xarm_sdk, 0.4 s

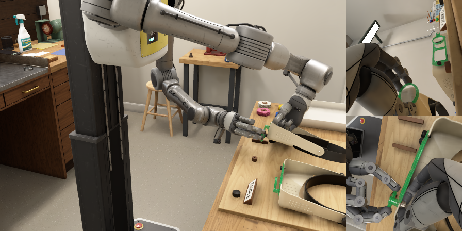R 512 40 972, -45 -82 -35, -3 41 -91, 0, tips 18 40 122, 18 65 124, 7 47 74, -11 44 66. L 478 35 951, 99 -12 -10, 6 88 -48, 28, tips 15 -27 134, 26 -73 135, 6 -71 135, -11 -47 60. Base. Camera 571 -1009 1466, -33 85 -40, 93 36 0
right.set_servo_cartesian([512.5, 40.0, 972.4, -111.1, -12.4, 155.7])
right.set_gripper_position(0)
right.move_thumb(17.9, 39.7, 122.4)
right.move_index(18.4, 64.9, 124.2)
right.move_middle(7.0, 46.9, 74.1)
right.move_ring(-10.7, 44.4, 65.7)
left.set_servo_cartesian([478.3, 35.0, 950.8, -101.4, 60.8, -106.9])
left.set_gripper_position(232)
left.move_thumb(14.8, -27.4, 133.6)
left.move_index(26.1, -73.0, 135.0)
left.move_middle(5.7, -71.0, 135.2)
left.move_ring(-10.7, -46.9, 60.2)
base.move(0.0, 0.0, 0.0)

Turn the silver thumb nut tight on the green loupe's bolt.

right.set_servo_cartesian([512.1, 40.5, 972.4, -111.1, -12.4, 155.7])
right.set_gripper_position(2)
right.move_thumb(18.0, 42.5, 120.8)
right.move_index(18.4, 61.7, 122.7)
right.move_middle(6.9, 46.9, 74.0)
right.move_ring(-10.6, 44.4, 65.5)
left.set_servo_cartesian([480.5, 62.4, 948.7, -256.6, 62.5, -263.7])
left.set_gripper_position(111)
left.move_thumb(9.8, -68.5, 115.7)
left.move_index(22.4, -49.7, 126.2)
left.move_middle(5.7, -50.0, 125.9)
base.move(0.0, -0.1, 0.0)
